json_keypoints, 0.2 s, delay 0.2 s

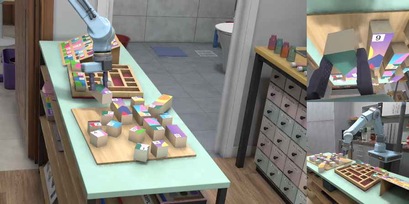R 611 48 96, 12 -21 -97, 87 49 0, 39. Base. Camera 678 -1659 763, 6 92 -39, 99 -3 10
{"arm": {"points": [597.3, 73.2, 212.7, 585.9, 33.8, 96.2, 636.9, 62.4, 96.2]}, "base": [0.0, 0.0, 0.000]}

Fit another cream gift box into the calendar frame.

{"arm": {"points": [598.5, 148.5, 221.9, 598.8, 109.7, 105.3, 637.3, 145.7, 105.4]}, "base": [0.0, 0.1, 0.000]}
